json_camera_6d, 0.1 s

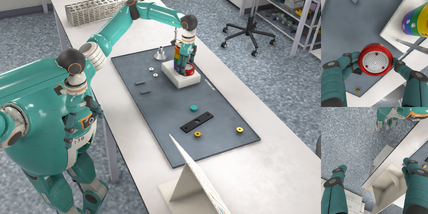R -231 63 1060, -1 76 65, 45 -58 68, 126, tips 0 -75 146, 12 74 147, -12 74 147. L 121 -182 1655, 0 75 66, 52 -56 64, 68, tips 0 46 145, 12 -40 146, -12 -39 147. Base. Camera 1108, 1 -76 -65
{"right": {"position": [-0.231, 0.063, 1.060], "rotation": [-0.892, -0.299, 0.337, 0.451, -0.578, 0.680], "gripper": 0.126, "thumb": [0.000, -0.075, 0.146], "index": [0.012, 0.074, 0.147], "middle": [-0.012, 0.074, 0.147]}, "left": {"position": [0.121, -0.182, 1.655], "rotation": [-0.852, -0.347, 0.393, 0.524, -0.558, 0.644], "gripper": 0.068, "thumb": [0.000, 0.046, 0.145], "index": [0.012, -0.040, 0.146], "middle": [-0.012, -0.039, 0.147]}, "base": [0.000, 0.000, 0.000]}

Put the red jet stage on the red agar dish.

{"right": {"position": [-0.231, 0.063, 1.060], "rotation": [-0.892, -0.299, 0.338, 0.451, -0.578, 0.680], "gripper": 0.126, "thumb": [0.000, -0.075, 0.146], "index": [0.012, 0.074, 0.147], "middle": [-0.012, 0.074, 0.147]}, "left": {"position": [0.083, -0.211, 1.655], "rotation": [-0.833, -0.372, 0.410, 0.553, -0.538, 0.636], "gripper": 0.054, "thumb": [0.000, 0.030, 0.144], "index": [0.012, -0.026, 0.145], "middle": [-0.012, -0.025, 0.145]}, "base": [0.000, 0.000, 0.000]}
